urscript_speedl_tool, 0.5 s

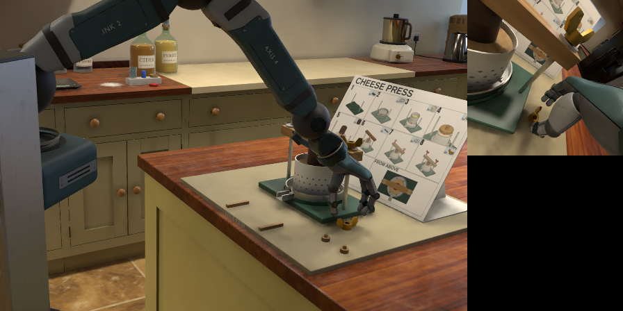R 273 472 1144, 0 100 1, 96 0 27, 50, tips 15 15 124, 21 79 125, 4 79 125. Base. Camera 530, 1 30 95, 100 -4 0

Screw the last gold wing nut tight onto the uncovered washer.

speedl(in_tool([0.009, 0.022, 0.046, 0.00, 0.00, -0.02]), a=5)
rq_move(123)
set_thumb([0.000, 0.000, 0.000])
set_index([0.000, 0.000, 0.000])
set_middle([0.000, 0.000, 0.000])
set_base([0.000, 0.000, 0.000])
